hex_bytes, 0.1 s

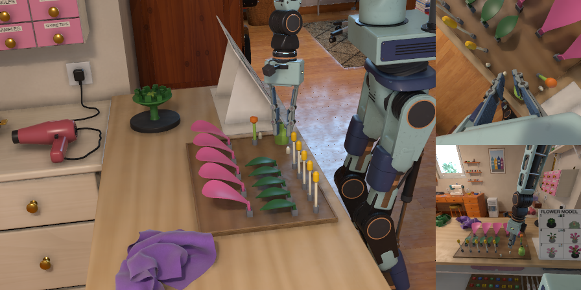R 132 666 1504, -6 98 -17, -94 0 34, 23. Base. Camera 1527, -3 42 90, 100 7 0

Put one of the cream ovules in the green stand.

8007F480B7B67FF9A1D59800800800
